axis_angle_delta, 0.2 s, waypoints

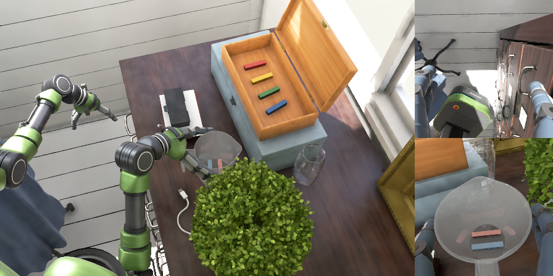R 573 -276 1056, 30 -80 -52, -94 -35 0, 126, tips 0 -75 146, 12 74 147, -12 74 147. L 721 222 754, 1 0 -100, 47 -88 1, 126, tips 0 75 145, 12 -74 147, -12 -74 147. Camera 2 -452 2152, 48 16 -86, 31 -95 0

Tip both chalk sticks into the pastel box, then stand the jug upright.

right position: 0.2 -0.5 -0.4; rotation: 0.59 -0.14 -0.80 0.1; thumb: 0.0 0.0 0.0; index: 0.0 0.0 0.0; middle: 0.0 0.0 0.0
left position: 0.0 0.0 0.0
